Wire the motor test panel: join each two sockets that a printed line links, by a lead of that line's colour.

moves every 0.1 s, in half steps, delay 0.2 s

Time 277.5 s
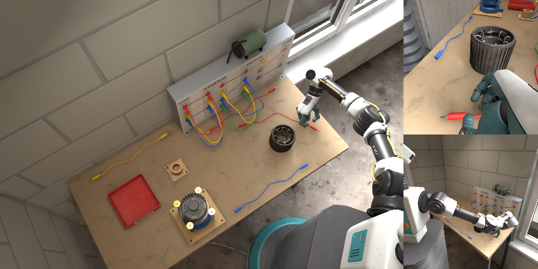C567 R609848407528584453414500449011t518529606i518566608m506543574r490540566l479539560e642779376

R516522481
R513522484
R505518489
R501510494
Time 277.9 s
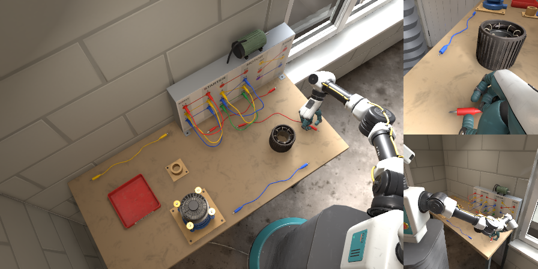C567 R613853405527585454414500449011t518529606i518566608m506543574r490540566l479539560e646779375

R500502496
hold
hold
Rt500504500i500495500
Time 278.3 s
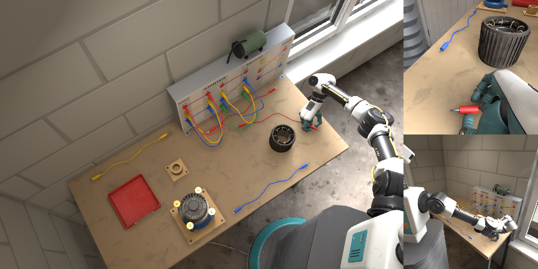C567 R613855404526585455414500449011t518529606i518566608m506543574r490540566l479539559e646781375

hold
Ri501495500
Rt500502500i501495500
Rt499502500i500495500
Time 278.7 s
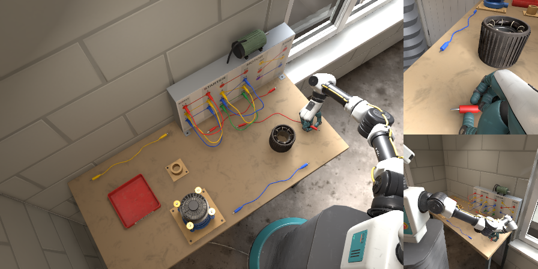C567 R613855404526585455414500449006t518532606i518562608m506543574r490540566l479539559e646781375

Rt499498500i500495500
Rt500501499i501497499m500500499
Rt500507497i501493496m500500497r500500498l500501498
Rt501512495i502490494r500500497l501500497
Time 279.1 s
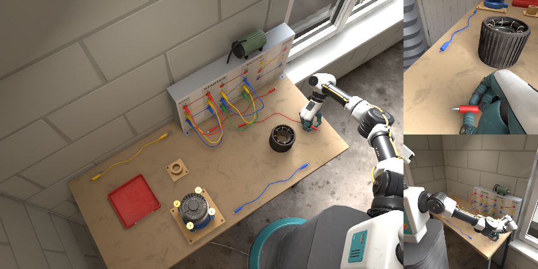C567 R613855404526585455414500449004t518532606i518558608m506543574r490540566l479539559e646781375

Rt501512494i502489494m500500497l501501497
R502494496m500500497r500500497l501501497
R502484496499502497500t501512494m500500497r500500497
R499470497503504490500m500500497r500500497l500500498
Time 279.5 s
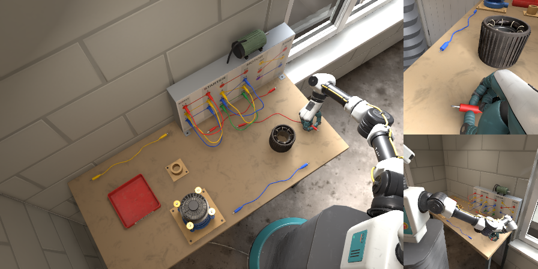C567 R613855404526585455414500449000t518534606i519555606m507543571r490540563l479540556e645781375

R492458498508508479500t500508496i501493497m500500497r500500497l500500498
R485458499515514465500t500505498i501496499m500500497l500500498
R480468499519520454500m500500497r500501497l500501498
R477476502522522446500i501495498m500500497l500501498
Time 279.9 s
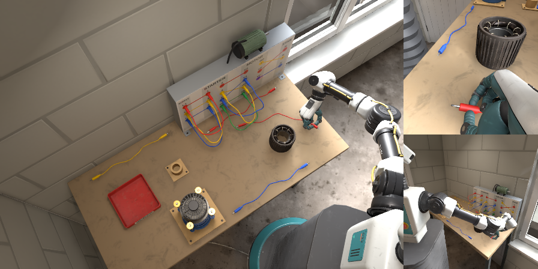C567 R612850405533584457413510453000t518534606i519556607m507543567r490540559l479540553e650776376

R476480504524524443500m500501498
R476480504526524444500r499501499l500501499
R480480504531524448500i501494497m500501499
R485480504539522457500r500501499
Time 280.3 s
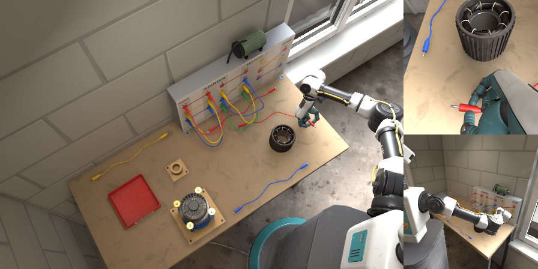C567 R609845406557573462418549471001t518534606i519556608m507544563r490541557l478541551e652773377

R492482503550518467500t500507496i501493496r500502499
R496482503557514475500t501508496i502492496
R497480501562514480500t501509495i502491495
R497482501563514482500t501511494i502490494
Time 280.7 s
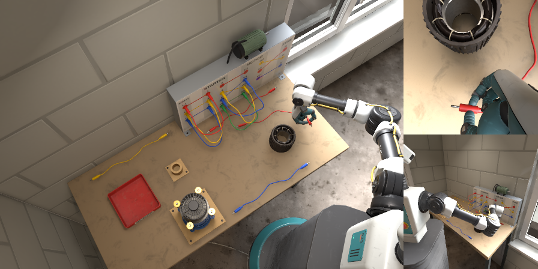C567 R607841408571565474433574501001t518534606i519556608m507545563r490543556l478542551e651777375

R499482502563512482500t501513494i501489494
R499484502561514486500
R497480501560518492500
R499480502559522503500
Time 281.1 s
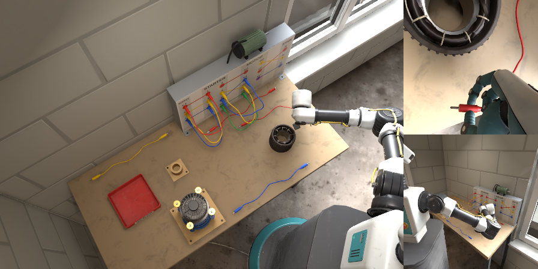C567 R607838409578562495444573540000t517535606i522555607m507545563r490543556l478542551e656777374

R500480500555526514500
R502478501553528524500
R500478500553528529500
R498480499552528531500t502510494i499491495
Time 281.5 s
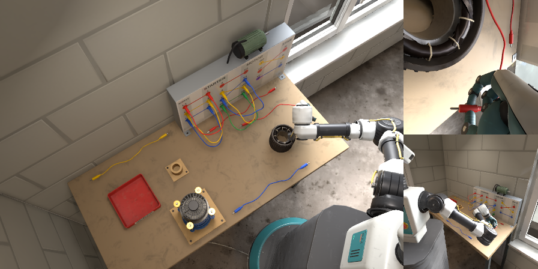C567 R606835410575566507451547574000t517535607i522555608m507545563r490543556l478542551e658785368

R499480497551528532500t502511494i499490494
R498480499551528532500t502512494i499489494
R498480499552528531500t502510495i499491495
R498480499549528531500t502511494i499490494
